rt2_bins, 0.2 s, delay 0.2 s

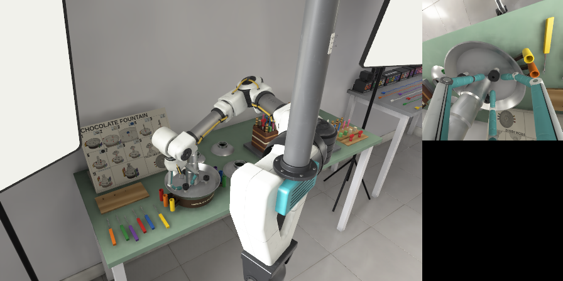R 508 -168 102, 12 -37 -92, 84 53 -10, 44, tips 0 -29 199, 24 15 199, -24 14 199. Base. Camera -227 483 907, 57 -63 -52, -74 -67 1

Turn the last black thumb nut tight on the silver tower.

0 125 118 128 124 143 167 191 128 128 128 130 127 128 128 128 128 128 128 128
